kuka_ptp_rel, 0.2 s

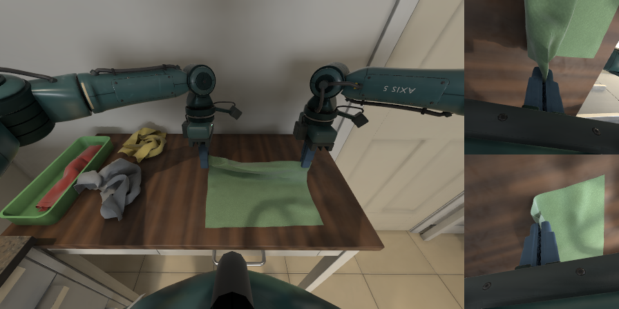R joints 106 41 -107 96 -74 86 -38, 464 -195 941, -10 0 -99, -99 0 10, 2. L joints 97 21 -97 81 109 -93 -31, 466 74 937, -24 0 -97, -97 0 24, 2. Torso joints 348. Base. Head 0 42. Camera 113 0 1283, 74 0 -67, 0 -100 0

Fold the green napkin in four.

R: PTP_REL {A1 0.41, A2 0.94, A3 -0.52, A4 1.98, A5 1.45, A6 0.92, A7 0.82}
R: GRIP(3.0)
L: PTP_REL {A1 -0.96, A2 0.14, A3 0.55, A4 0.65, A5 2.70, A6 -1.97, A7 0.88}
L: GRIP(2.9)
SET_torso({t1 1.0})
